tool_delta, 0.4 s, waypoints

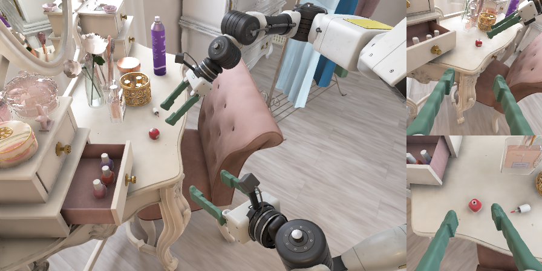R -73 539 664, -63 75 -21, -31 0 95, 62. L 51 499 360, -51 41 75, 83 0 56, 70. Camera 632, 4 69 72, 100 -6 0

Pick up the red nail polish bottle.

R493501551500501500491 L499500500
